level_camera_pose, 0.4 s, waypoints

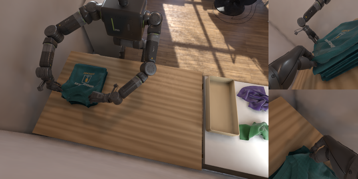R -584 968 420, 46 88 -9, -88 47 5, 0, tips 15 37 125, 21 50 126, 7 50 126, -13 47 122, -28 49 109. L -321 974 359, -56 83 4, 81 55 -18, 0, tips 15 -41 126, 21 -56 127, 4 -55 127, -13 -48 122, -28 -49 109. Base. Camera 1070, -1 92 40, 100 1 0
R354742355546588491412547505000t500500500i500500500m500500500r500500500l500500500 L420743340444583504581555482000t500500500i500500500m500500500r500500500l500500500 B500500500

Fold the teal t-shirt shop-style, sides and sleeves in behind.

R353742355550586489414550505000t505538480i498477489m497488494l500501500 L420743340441581504579558482000t505457477i499525489m501515492r500501500l500499500
